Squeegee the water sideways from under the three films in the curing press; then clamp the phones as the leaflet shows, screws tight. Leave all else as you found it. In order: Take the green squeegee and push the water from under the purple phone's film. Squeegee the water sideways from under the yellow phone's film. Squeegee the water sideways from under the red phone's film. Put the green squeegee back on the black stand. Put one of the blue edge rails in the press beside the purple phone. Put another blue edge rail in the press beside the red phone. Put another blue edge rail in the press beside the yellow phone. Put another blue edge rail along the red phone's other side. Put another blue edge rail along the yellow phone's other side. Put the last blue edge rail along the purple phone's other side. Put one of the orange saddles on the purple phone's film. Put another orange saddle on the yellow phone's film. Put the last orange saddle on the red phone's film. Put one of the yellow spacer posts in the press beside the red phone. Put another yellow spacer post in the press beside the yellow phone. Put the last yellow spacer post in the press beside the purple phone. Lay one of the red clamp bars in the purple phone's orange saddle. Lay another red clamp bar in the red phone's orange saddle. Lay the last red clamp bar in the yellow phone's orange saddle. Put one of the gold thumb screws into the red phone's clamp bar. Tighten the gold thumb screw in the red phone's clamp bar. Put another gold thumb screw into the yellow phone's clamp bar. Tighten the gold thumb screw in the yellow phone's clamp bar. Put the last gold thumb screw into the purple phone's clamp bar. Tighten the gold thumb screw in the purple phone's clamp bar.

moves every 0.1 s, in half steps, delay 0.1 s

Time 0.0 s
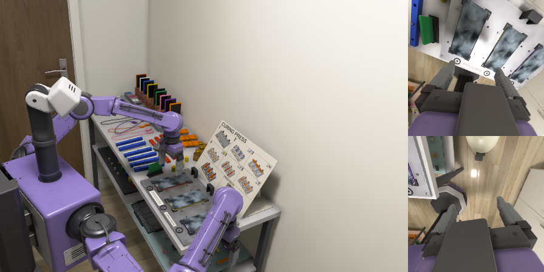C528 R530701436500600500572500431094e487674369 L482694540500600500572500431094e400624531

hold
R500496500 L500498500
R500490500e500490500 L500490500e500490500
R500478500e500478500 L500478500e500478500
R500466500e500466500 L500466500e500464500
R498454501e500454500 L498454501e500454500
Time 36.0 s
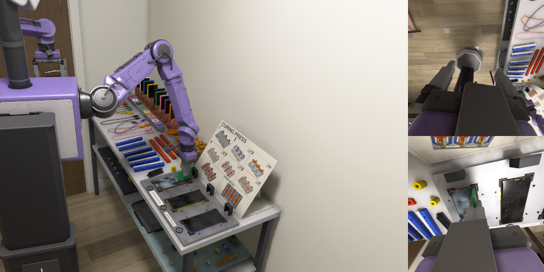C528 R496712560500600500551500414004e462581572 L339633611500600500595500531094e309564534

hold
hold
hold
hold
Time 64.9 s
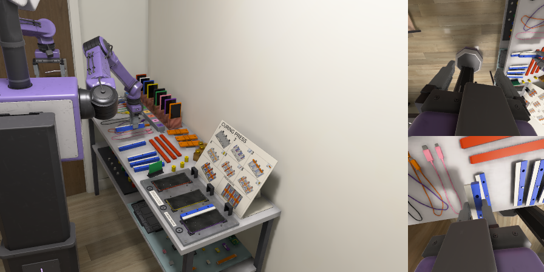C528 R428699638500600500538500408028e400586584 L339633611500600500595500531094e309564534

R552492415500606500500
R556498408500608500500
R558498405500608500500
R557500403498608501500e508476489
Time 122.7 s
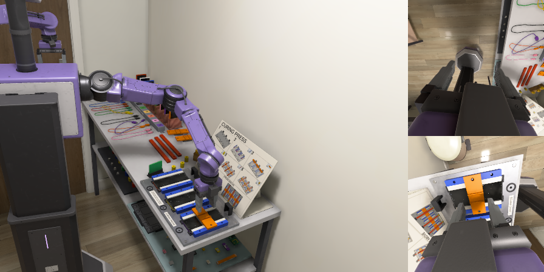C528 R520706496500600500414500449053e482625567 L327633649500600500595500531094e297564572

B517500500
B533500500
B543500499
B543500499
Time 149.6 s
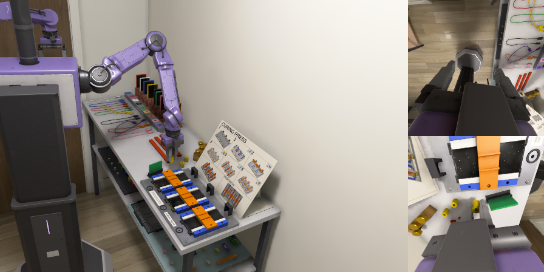C528 R479706575500600501424500436018e455585621 L321633668500600500595500531094e291564591

R423494360498424501500
R422504358498422501500
R427520369497428499500
R436536387499438498500
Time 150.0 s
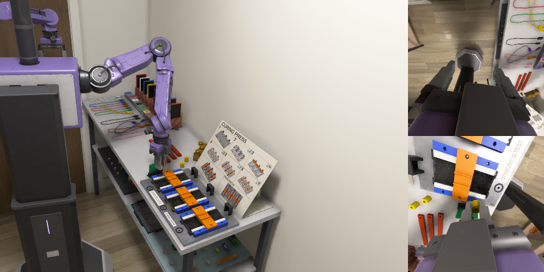C528 R467706553499600501455500411018e463594615 L321633668500600500595500531094e291564591

R454550420499458498500
R474554451
R487542477498490501500
hold
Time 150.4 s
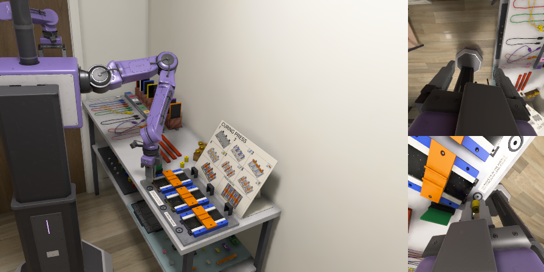C528 R461714543500600501472500404018e470605607 L321633668500600500595500531094e291564591

hold
hold
hold
hold
R500514500500498500500
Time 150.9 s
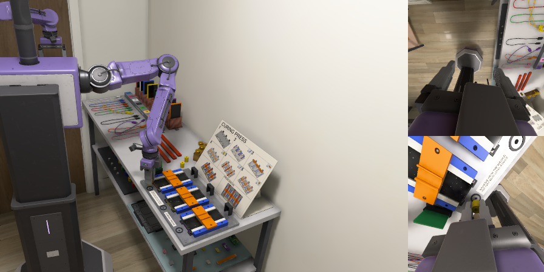C528 R461715543500600500473500404018e470606607 L321633668500600500595500531094e291564591

R500526500502494499500
R500532500
R500530500
R500524500
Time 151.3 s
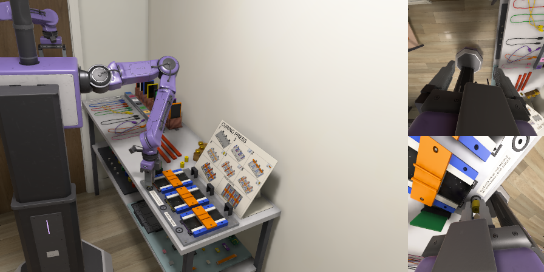C528 R461718543500600501475501403018e471609605 L321633668500600500595500531094e291564591

R500518500
R500512500
hold
hold
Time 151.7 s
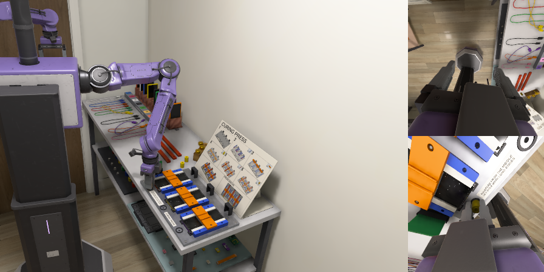C528 R461721543500600501475501403018e472610604 L321633668500600500595500531094e291564591

hold
R500502500500500500511
hold
hold
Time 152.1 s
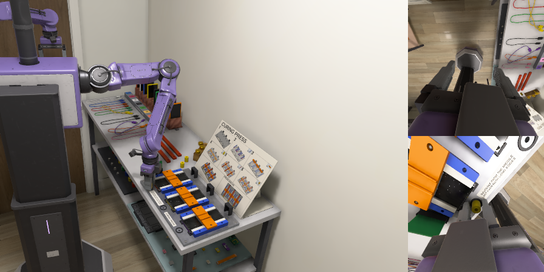C528 R461721543500600501475501403029e472610604 L321633668500600500595500531094e291564591

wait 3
R500478500
R501454502
R507428510
R515418526500502500505
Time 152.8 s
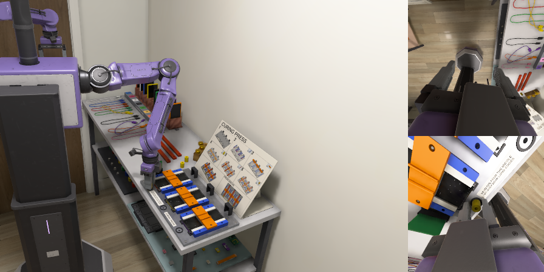C528 R461718543500600501475501403029e470607606 L321633668500600500595500531094e291564591

R533428555500508500500
R553448586500514500500
R571472610500518500500
R580486623500518500500
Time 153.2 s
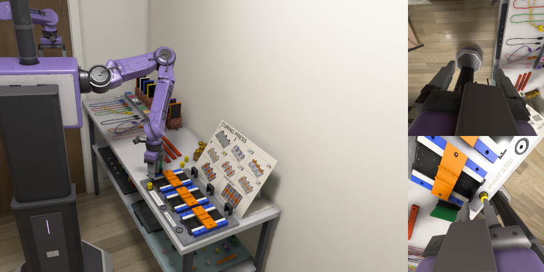C528 R467707552500600500471500404034e463595615 L321633668500600500595500531094e291564591

R585494630500518500500
R586498632500518500500
R586502632500520500500
R584508631500522500500
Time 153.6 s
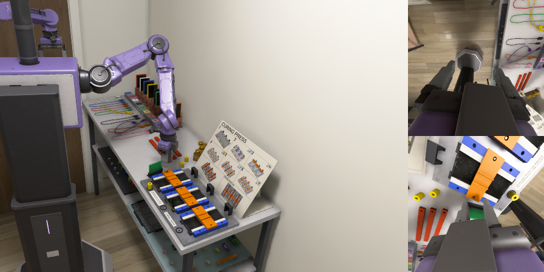C528 R480706572500600500462500408034e455587622 L321633668500600500595500531094e291564591

R577522618500520500500
R565536602502516499500
R546548571
R527552542
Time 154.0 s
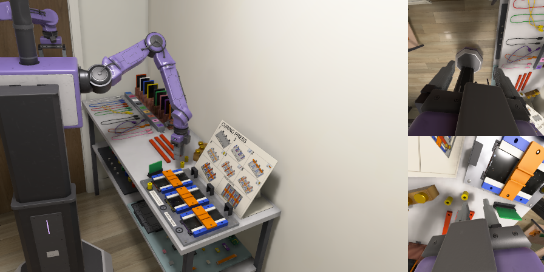C528 R491709588499600500453499412034e453588624 L321633668500600500595500531094e291564591

R511538519
hold
hold
hold
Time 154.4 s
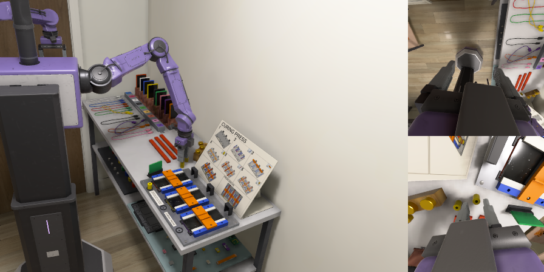C528 R494716593500600500452500413034e456592623 L321633668500600500595500531094e291564591

R500500500
hold
R500504500
R499518498
R497534499
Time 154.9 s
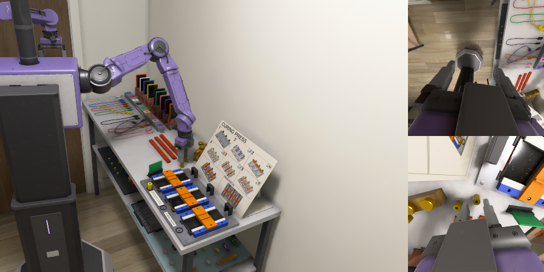C528 R494716594500600501452500413034e456592623 L321633668500600500595500531094e291564591

R499546498
R500548500
R500536500
hold
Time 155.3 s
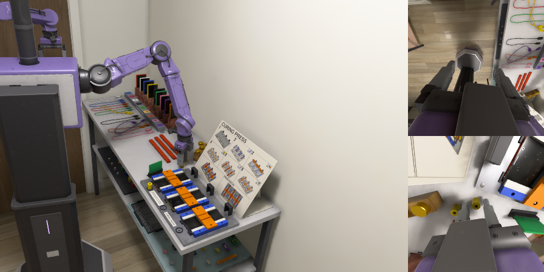C528 R494723593500600501452500413034e460597620 L321633668500600500595500531094e291564591

hold
hold
hold
hold
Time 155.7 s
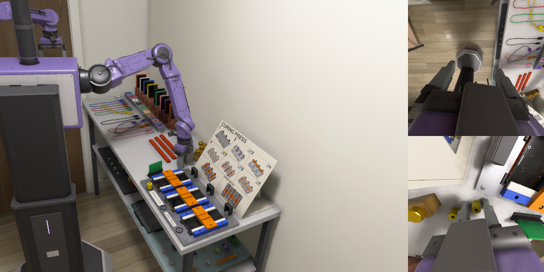C528 R494724593500600501452500413034e460597620 L321633668500600500595500531094e291564591

R500500500500500500466
hold
hold
hold
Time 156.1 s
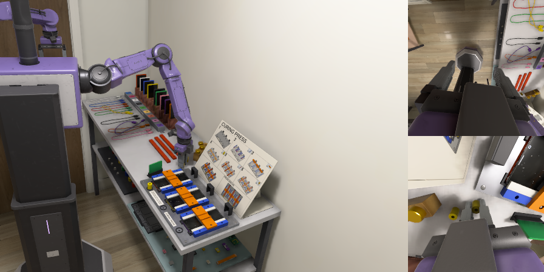C528 R494724593500600501452500413019e460597620 L321633668500600500595500531094e291564591

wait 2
R499478498
R499452498e473474522
R498422496
R496406487
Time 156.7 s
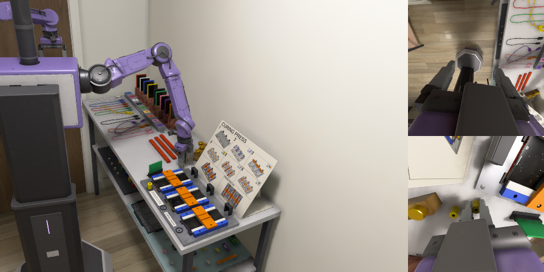C528 R494720593500600501452501413019e457594622 L321633668500600500595500531094e291564591

R491410458498498501500
R486426425498494501500
R481452387498492501500
R476474365500490500500
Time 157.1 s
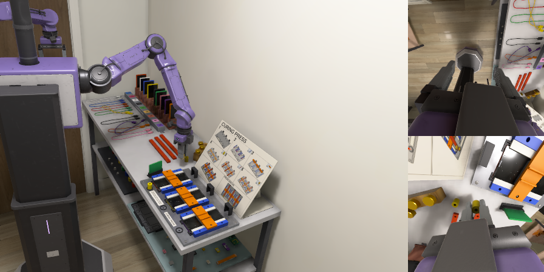C528 R492707586500600500453500412019e454588623 L321633668500600500595500531094e291564591

R473490349500488500500
R470496343500486500500
R470498341500486500500
R469498340500486500500
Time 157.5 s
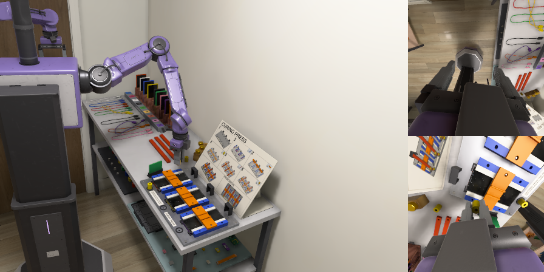C528 R489705563500600501459501409019e462593616 L321633668500600500595500531094e291564591

R469500340498488501500
R470500339497488499500
R471502340497486499500
R471508345499486498500
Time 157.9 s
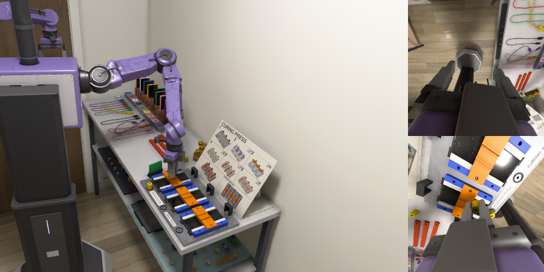C528 R484705538500600500465500406019e470606605 L321633668500600500595500531094e291564591

R474522359500488500500
R477538380500490500500
R484550417
R490554452
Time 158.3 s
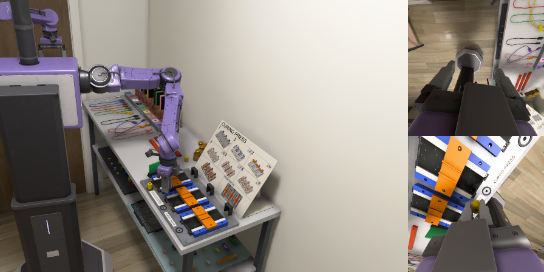C528 R480709517500600501472501404019e475622592 L321633668500600500595500531094e291564591

R495540480
R497524495497500499500
hold
hold
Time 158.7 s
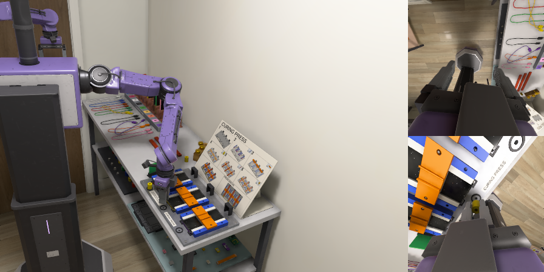C528 R479715513500600500472500404019e475625589 L321633668500600500595500531094e291564591

hold
hold
R500512500501496502500
R500524500503492501500
R498532501
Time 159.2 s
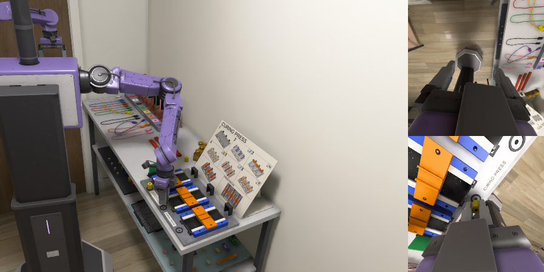C528 R479716513500600500473500404019e475626589 L321633668500600500595500531094e291564591

R500530500
R500524500
R500520500
hold
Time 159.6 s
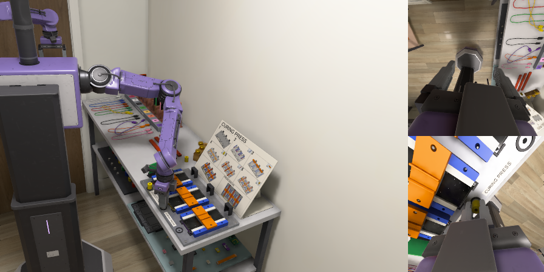C528 R479720513499600501476501403019e475628587 L321633668500600500595500531094e291564591

hold
hold
R499502498500500500510
hold
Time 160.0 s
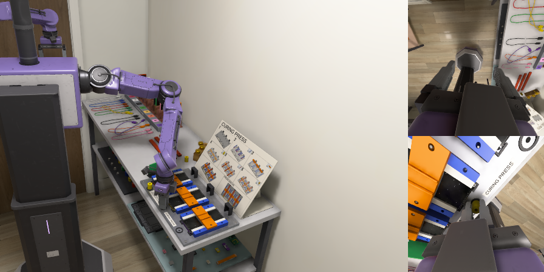C528 R479721513500600501476501403019e475628587 L321633668500600500595500531094e291564591

hold
R500500500
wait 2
R500474500
R501448502
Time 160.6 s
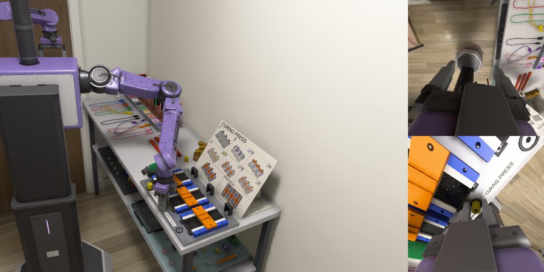C528 R479722513500600501476501403029e475628587 L321633668500600500595500531094e291564591

R504422518
R508416543500500500505
R515430582
R523452620
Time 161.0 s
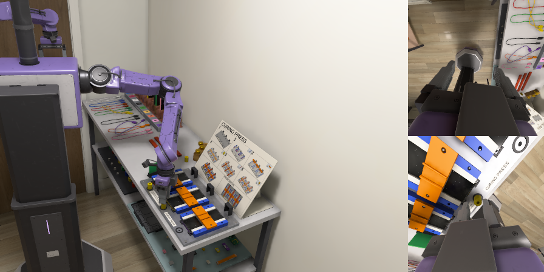C528 R479712515500600500476500403034e475622591 L321633668500600500595500531094e291564591

R529476646
R532488662e457390585
R534496666e450400580
R533498669e445406569
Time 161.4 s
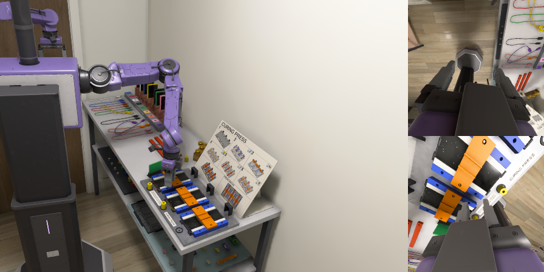C528 R484706538500600500476500403034e469603608 L321633668500600500595500531094e291564591

R535498668
R533498669
R533498669
R533500669
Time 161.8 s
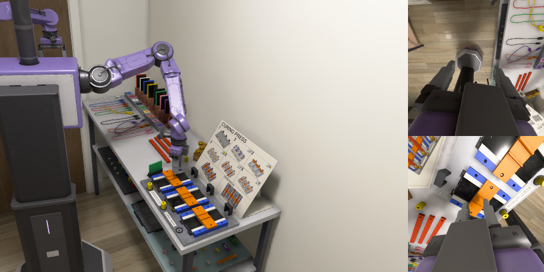C528 R490706565500600500476500403034e460591618 L321633668500600500595500531094e291564591

R534500670
R535504668
R530518654
R528534635
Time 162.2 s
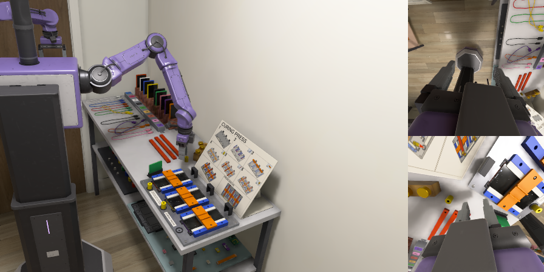C528 R495706588500600500476500403034e454587623 L321633668500600500595500531094e291564591

R519550598e499534521
R514554560
R504542527
R503524510
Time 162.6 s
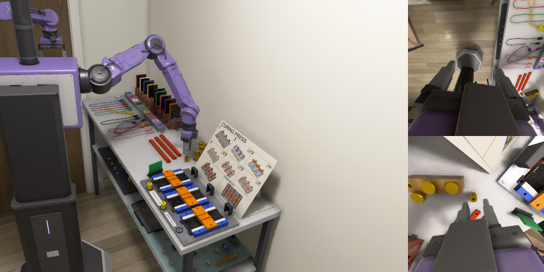C528 R498713606499600500476500403034e452591627 L321633668500600500595500531094e291564591

hold
hold
hold
hold
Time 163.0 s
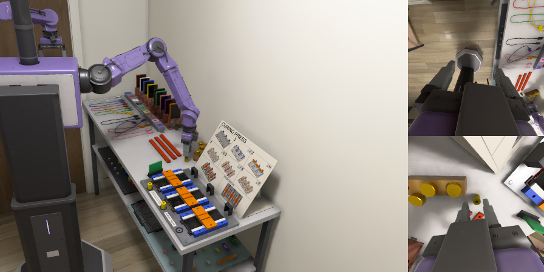C528 R499716607500600500476500403034e453593627 L321633668500600500595500531094e291564591

R499518498
R498536496
R498548496
R499548498
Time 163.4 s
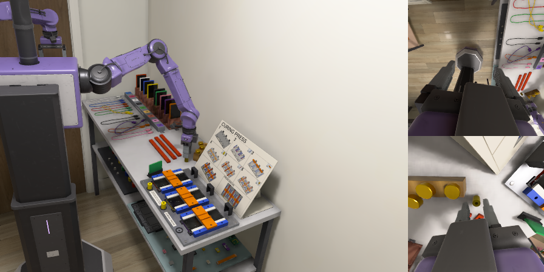C528 R499720607499600500476500403034e455596626 L321633668500600500595500531094e291564591

R499534498
hold
hold
hold
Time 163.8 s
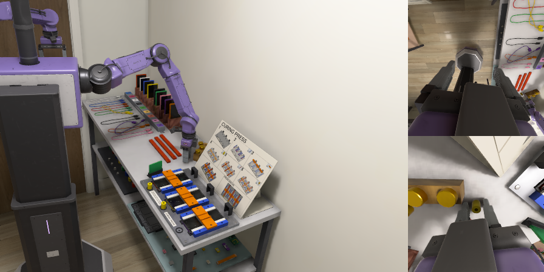C528 R499724607500600501476500403034e457598624 L321633668500600500595500531094e291564591

R500500500
hold
R500500500500500500466
hold
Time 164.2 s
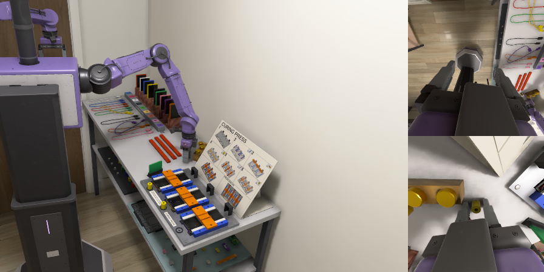C528 R499724607500600501476500403019e457598624 L321633668500600500595500531094e291564591

hold
hold
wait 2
R500478500500498500500
R500452500500496500500
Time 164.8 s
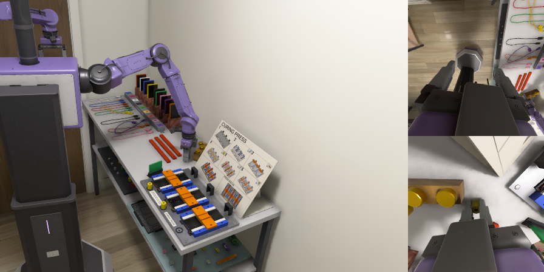C528 R499724607500600501476500403019e457598625 L321633668500600500595500531094e291564591

R500422496
R499404485500496500500
R498408454
R498424419e488464493
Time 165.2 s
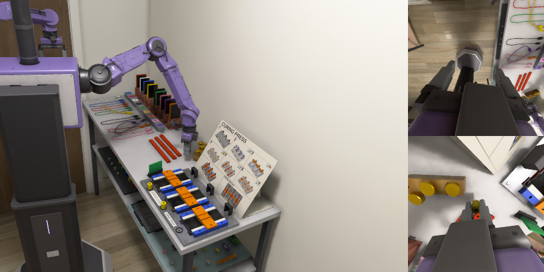C528 R499711605500600500478500402019e452590627 L321633668500600500595500531094e291564591

R498452381
R499476356
R498492341
R497498334
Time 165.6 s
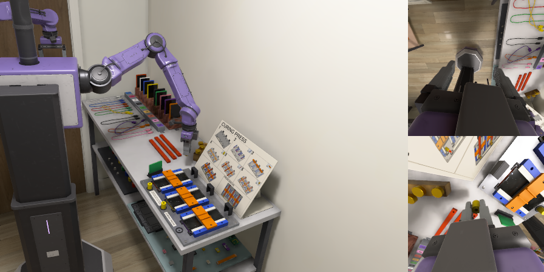C528 R498705585499600501478501402019e455588622 L321633668500600500595500531094e291564591

R497500334
R497500334
R497500334
R497500334
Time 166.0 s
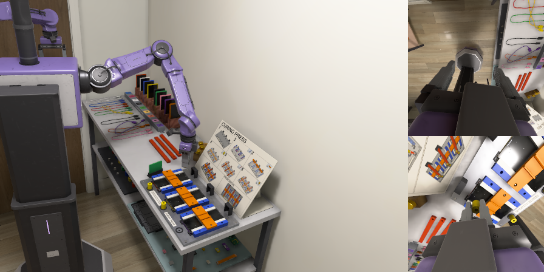C528 R498705559499600501478501402019e465596613 L321633668500600500595500531094e291564591

R497500334
R497498334
R497498334
R497498334
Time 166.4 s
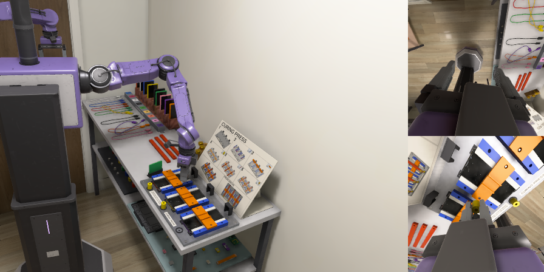C528 R498705533499600501478501402019e472610601 L321633668500600500595500531094e291564591

R497500334
R497500334
R497502334
R496506337
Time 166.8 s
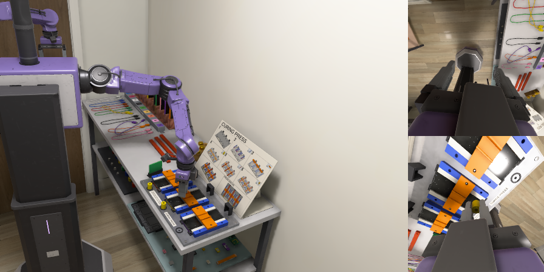C528 R497705510499600501478501402019e475623589 L321633668500600500595500531094e291564591

R496520351
R497536370
R498550410
R499554447e475536439
